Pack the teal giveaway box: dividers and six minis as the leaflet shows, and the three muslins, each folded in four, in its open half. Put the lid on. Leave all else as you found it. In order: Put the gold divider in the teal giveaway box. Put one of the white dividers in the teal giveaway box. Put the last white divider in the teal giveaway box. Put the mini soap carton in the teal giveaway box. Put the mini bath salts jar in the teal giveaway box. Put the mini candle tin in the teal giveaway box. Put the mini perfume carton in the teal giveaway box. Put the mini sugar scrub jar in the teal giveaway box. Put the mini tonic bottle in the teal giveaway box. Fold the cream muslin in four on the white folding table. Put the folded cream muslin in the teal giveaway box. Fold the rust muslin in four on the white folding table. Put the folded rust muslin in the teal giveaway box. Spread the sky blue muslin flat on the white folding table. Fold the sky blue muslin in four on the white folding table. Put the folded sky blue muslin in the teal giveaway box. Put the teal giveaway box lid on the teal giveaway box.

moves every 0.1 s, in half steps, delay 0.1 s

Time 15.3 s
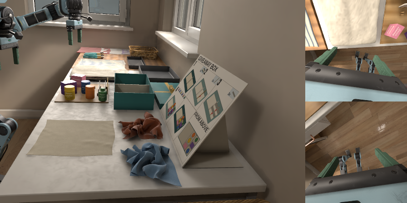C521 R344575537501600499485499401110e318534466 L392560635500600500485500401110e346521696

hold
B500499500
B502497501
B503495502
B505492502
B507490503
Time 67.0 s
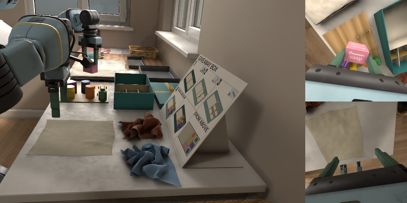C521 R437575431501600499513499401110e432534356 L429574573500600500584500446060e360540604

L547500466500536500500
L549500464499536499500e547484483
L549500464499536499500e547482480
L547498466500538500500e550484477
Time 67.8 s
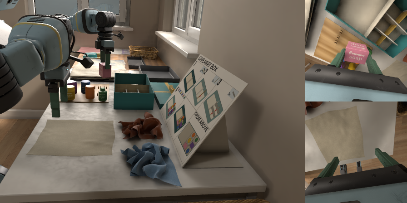C521 R437575431501600499513499401110e432534356 L449574559499600499543500410060e382534596

L547500466500536497500
L546502467499532499500
L543506470500524500500
L540510473500516500500e539494468
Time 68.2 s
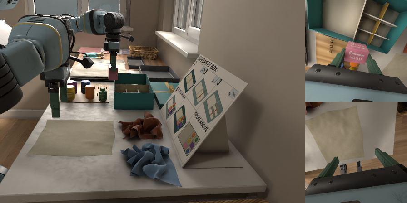C521 R437575431501600499513499401110e432534356 L458574552500600499521500402060e393533589

L537512478
L530512482
L519512488
L510506493
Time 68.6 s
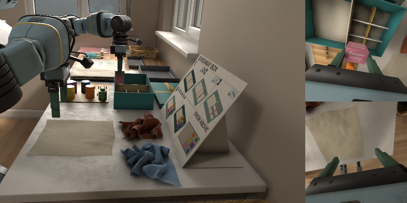C521 R437576431501600499513499401110e432534356 L467576547499600499511499401060e400533583

hold
hold
hold
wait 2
L500504503501500499500
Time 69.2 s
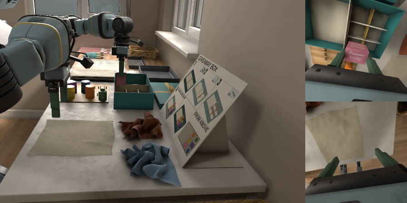C521 R437575431501600499513499401110e432534356 L469577546500600499511499401060e401533582

L500508506
L499518504
L499524501
L500528500
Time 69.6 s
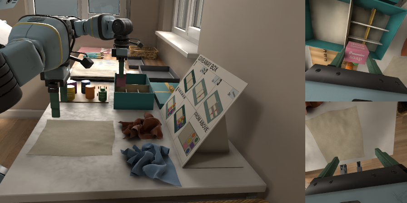C521 R437575431501600499513499401110e432534356 L469580546500600500511500401060e400534583

L500526500
L500524500
L500520500
L500516500
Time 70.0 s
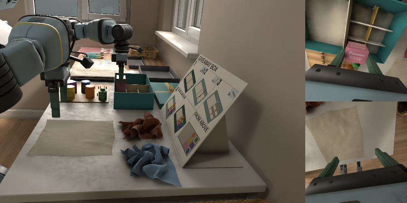C521 R437575431501600499513499401110e432534356 L469585546500600500511500401060e400537584

L500514500
L500514500
L500516500
L500510500
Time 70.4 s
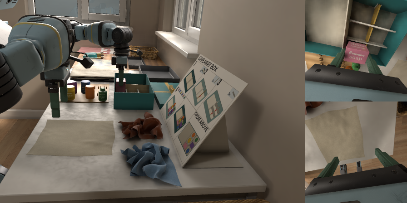C521 R437575431501600499513499401110e432534356 L469589546500600500511500401060e400538584

hold
hold
L499506499
L499514499e499498501
L499516501
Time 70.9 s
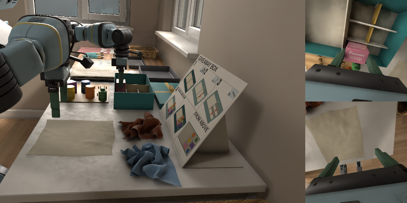C521 R437575431501600499513499401110e432534356 L469590546500600500511500401060e400539584

L500514500
L500512500
L500514500
L500516500
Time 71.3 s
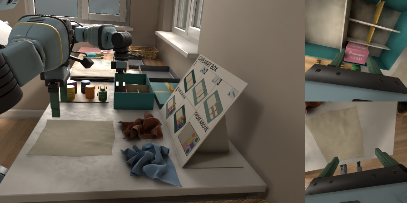C521 R437575431501600499513499401110e432534356 L468593546500600500511500401060e400540584

L500516500
L500514500
L500510500
L500508500
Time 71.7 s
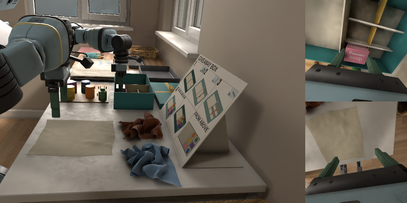C521 R437575431501600499513499401110e432534356 L468597546500600500511500401060e400541585

L500506500
hold
hold
L500500500500500500504
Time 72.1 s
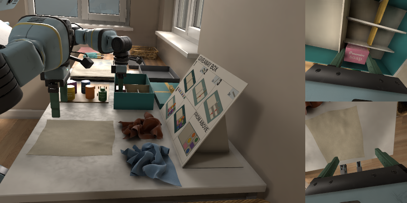C521 R437575431501600499513499401110e432534356 L468598546500600500511500401060e400542585

hold
hold
hold
L500494500
L500484500
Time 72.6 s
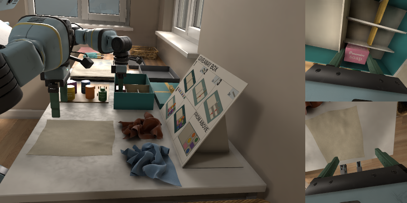C521 R437575431501600499513499401110e432534356 L468598546500600500511500401064e400542585

L499470501
L496458501
L487450504
L473452509
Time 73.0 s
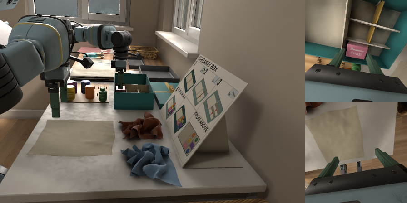C521 R437575431501600499513499401110e432534356 L468591546500600500511500401064e400540585

L453464517e463482528
L436476523e450490537
L426488527500498500500e437498544
L420498527501498501497e436506543
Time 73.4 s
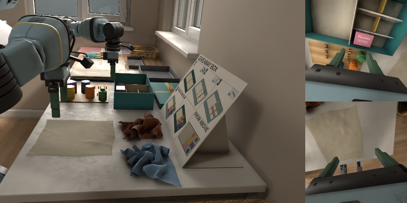C521 R437576431501600499513499401110e432534356 L457584550501600500511500401064e392536590

L419500528e434506538
L419500528
L420504527499498501500
L425506525
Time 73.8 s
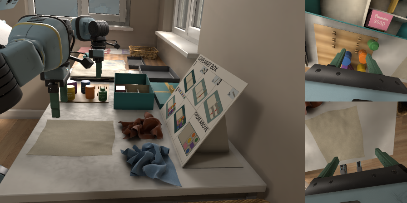C521 R437576431501600499513499401110e432534356 L439584556501600501512501401061e377538599

L433514523
L444524520
L460536513
L474542508
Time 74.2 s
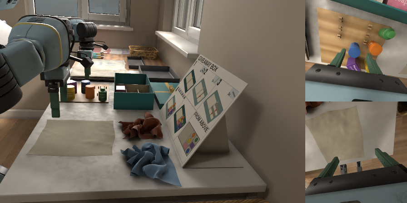C521 R437575431501600499513499401110e432534356 L426588561501600500513500401061e363542604

L490542504
L497538503
L500528500
L500518500
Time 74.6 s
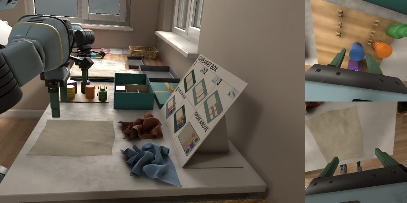C521 R437575431501600499513499401110e432534356 L424596562500600500513500401061e359545605

hold
hold
hold
L500500500500498500497
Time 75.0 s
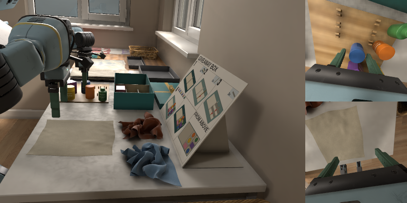C521 R437575431501600499513499401110e432534356 L424598562500600500513500401061e359546605

hold
L500500500500500500497
hold
L499500499500500500497
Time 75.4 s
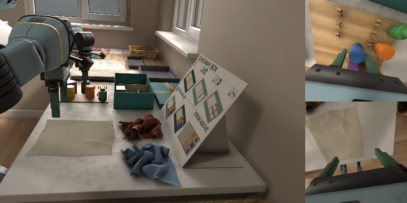C521 R437575431501600499513499401110e432534356 L424598562500600500514500401055e359546605

hold
L500500500500500500497
hold
L500500500500500500497
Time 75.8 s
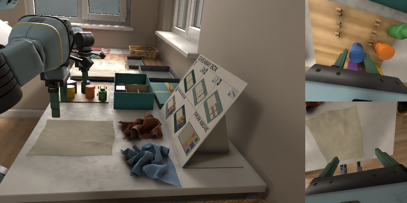C521 R437575431501600499513499401110e432534356 L424598562500600500514500401049e359546605

hold
L500500500500500500497
hold
L500500500500500500497
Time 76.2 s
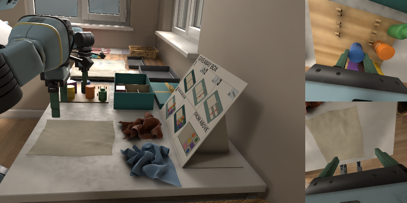C521 R437575431501600499513499401110e432534356 L424598562500600500514500401043e359546605

hold
L500500500500500500497
hold
L500500500500500500497
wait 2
L500492500
L500480500
L501462499
L501448499
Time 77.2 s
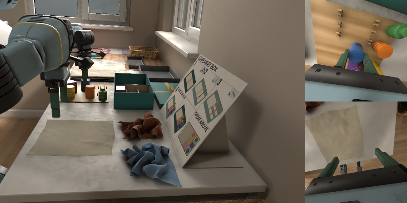C521 R437575431501600499513499401110e432534356 L424595562500600500514500401043e359546605

Re499500499 L501438499e507478496
L506434497e510474496
L514432492
L524438482
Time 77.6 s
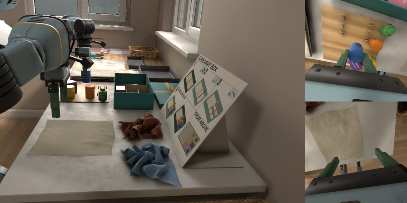C521 R437576431501600499513499401110e432534356 L424582561500600500514500401043e361542604

L540454473
L553472463500502500500
L563486456
L567496452
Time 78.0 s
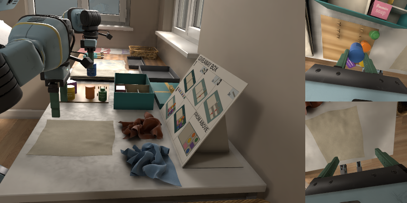C521 R437575431501600499513499401110e432534356 L434573554500600500513500401043e371536601

L569500450
L570500449e567478457
L570500449500502500500
L570500449
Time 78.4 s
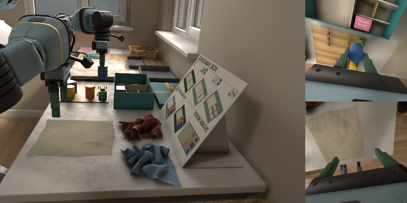C521 R437575431501600499513499401110e432534356 L449573544500600500513500401043e387532593

L569500450
L569500453
L560504459
L547512466500502497500
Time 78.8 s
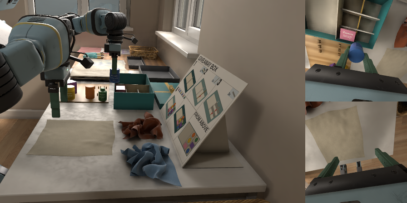C521 R437576431501600499513499401110e432534356 L464573533499600500512500401043e401530581

L532520478
L517528489
L507534496
L503536497e503510500
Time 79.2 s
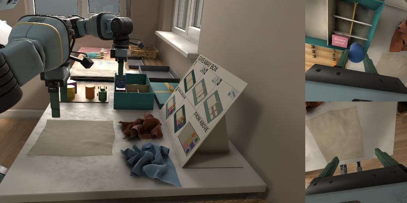C521 R437575431501600499513499401110e432534356 L470578529500600500511500401043e407532575

L501534499e501508501
L500532500e499510504
L499524501
L499516501
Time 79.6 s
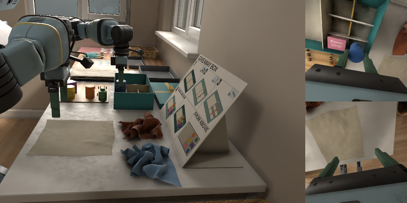C521 R437576431501600499513499401110e432534356 L470586529500600500511500401043e408535576

hold
hold
hold
L500506500
L500512500
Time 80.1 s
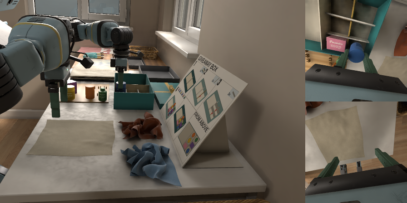C521 R437575431501600499513499401110e432534356 L470587529500600500511500401043e408536576

L500516500
L500518500
L499522501
L499524501
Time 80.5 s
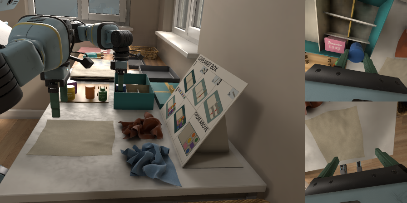C521 R437575431501600499513499401110e432534356 L470590529500600500511500401043e408537576

L500526500
L501524499
L500522500
L500516500
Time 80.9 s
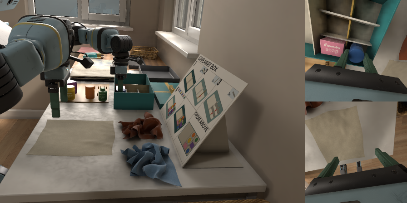C521 R437575431501600499513499401110e432534356 L470596529500600500511500401043e408540577

L500510500
L500506500
hold
hold
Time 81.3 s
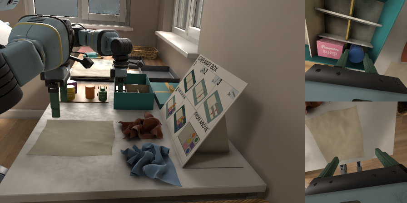C521 R437575431501600499513499401110e432534356 L470598529500600500511500401043e408541577

L500502500500500500506
hold
hold
hold
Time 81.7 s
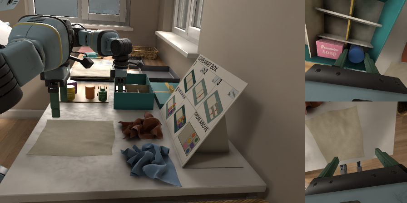C521 R437575431501600499513499401110e432534356 L470598529500600500511500401049e408542577

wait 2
L500492500
L500482500
L499468499
L496456499e499474499
L486448503
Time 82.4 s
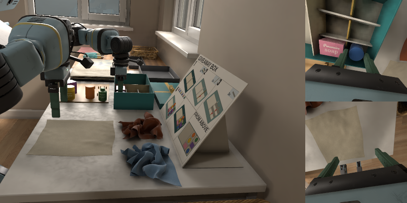C521 R437575431501600499513499401110e432534356 L470596529500600500511500401049e408540577

L469450505
L449460507500506500500
L430476511500512503504
L419490514500514503500
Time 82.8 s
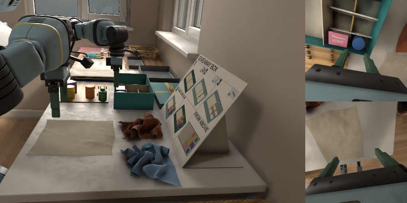C521 R437575431501600499513499401110e432534356 L463585530501600500509500400049e404535580

L413498514499516501503e445496547
L412500512500516500500
L412500512500516500503
L412502512500516503500
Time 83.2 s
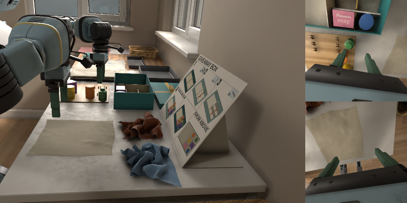C521 R437575431501600499513499401110e432534356 L446583533501600500498500400055e393535590

L413500514500518503500
L412502512499518501500
L415504512499516501503
L425514511501512501500e449508524
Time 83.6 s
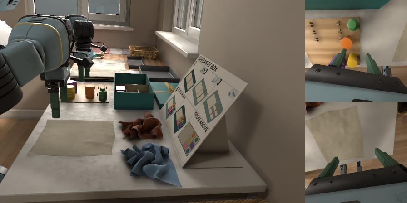C521 R437576431501600499513499401110e432534356 L427584535500600500485500401058e380537597

L436524509501508501500e454506519
L453536506
L472542505
L486544503
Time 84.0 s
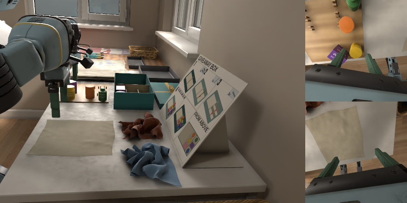C521 R437576431501600499513499401110e432534356 L413588537500600501479501402061e370540602

L496540501
L500530500
L500518500
hold
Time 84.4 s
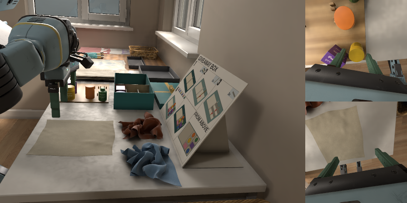C521 R437575431501600499513499401110e432534356 L411597538500600500479500402061e369543602

hold
hold
L501500499500500500497
hold
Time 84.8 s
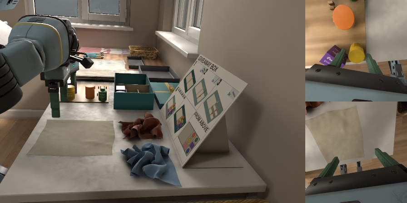C521 R437575431501600499513499401110e432534356 L411598537500600500479500402061e369543602

L500500500500500500497
hold
L500500500500500500497
hold
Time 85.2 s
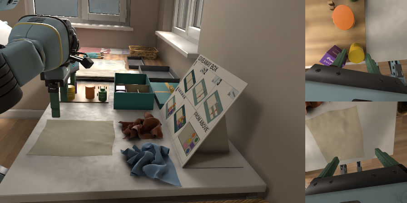C521 R437575431501600499513499401110e432534356 L411598537500600500479500402055e369543602

L500500500500500500497
hold
L500500500500500500497
hold
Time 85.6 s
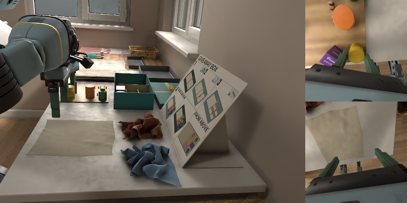C521 R437575431501600499513499401110e432534356 L411598537500600500479500402049e369543602

L500500500500500500497
hold
L500500500500500500497
hold
L500500500500500500497
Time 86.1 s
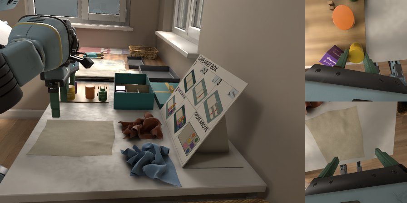C521 R437575431501600499513499401110e432534356 L411598537500600500479500402044e369543602

hold
L500500500500500500497
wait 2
L500492500
L500480500
L500460500
L500444500
L504434501
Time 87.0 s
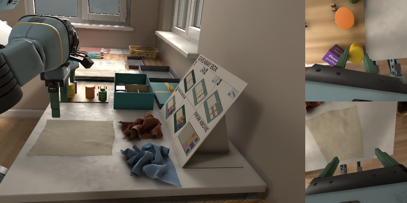C521 R437575431501600499513499401110e432534356 L411593537500600500479500402043e369542602

L510430502
L521432502e513472493
L535440505e520472489
L556460510500494500500e527476485
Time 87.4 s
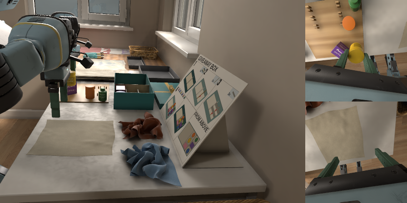C521 R437575431501600499513499401110e432534356 L413579538500600500479500402043e371537601

L575478511500490500500
L585492513500488500500
L587498513500486500500
L589502514500486500500
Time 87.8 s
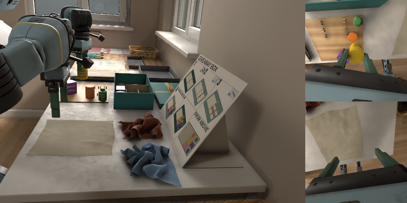C521 R437576431501600499513499401110e432534356 L426573540499600500484500401043e378533597

L589500514501488499500
L590500513500488497500e544492471
L590500513500488497500e546488467
L592502515501486499500
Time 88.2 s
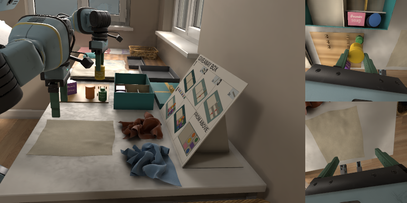C521 R437575431501600499513499401110e432534356 L445573543499600500493500400043e388533592

L592502515501486499500
L592502515499488499500
L587502513499488499500
L579506513501488499500
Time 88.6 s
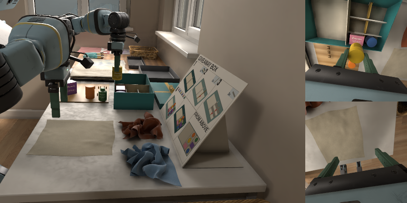C521 R437576431501600499513499401110e432534356 L466573546499600499504499400043e400532583

L569510511501490499500e539496454
L549518508
L530526505
L514536503
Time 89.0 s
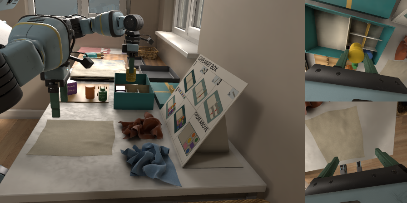C521 R437576431501600499513499401110e432534356 L481575548499600499511499401043e408532574

L507538502
L503538500
L500534500
L500526500
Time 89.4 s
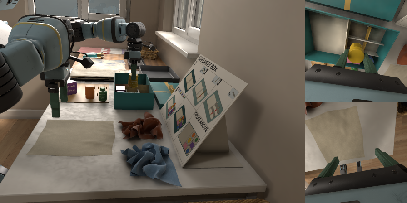C521 R437575431501600499513499401110e432534356 L483583549499600499511499401043e410536574

L500518500
hold
hold
hold
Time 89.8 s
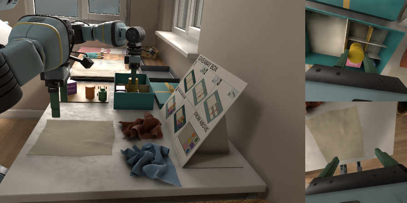C521 R437575431501600499513499401110e432534356 L483587549500600499511500401043e409538574

L500506500
L499512499
L499518499
L500518500
